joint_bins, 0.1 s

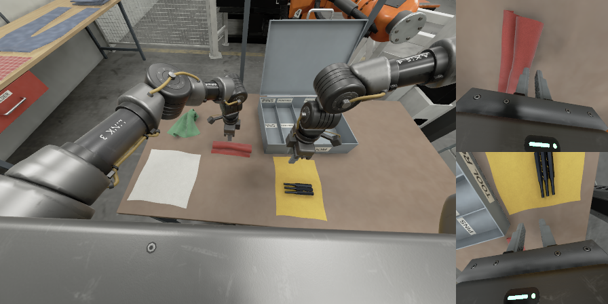R joints 106 31 -120 127 -65 0 94, 420 -223 993, -1 0 -100, -100 5 1, 30. L joints 85 -11 -122 49 -63 15 62, 595 10 873, 0 0 -100, 100 -5 0, 14. Torso joints 812. Base. Head 2 58. Camera 119 2 1493, 53 2 -85, 4 -100 0

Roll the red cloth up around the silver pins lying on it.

128 128 128 128 128 128 128 69 127 129 128 130 128 126 129 32 128 128 128 128 128 128
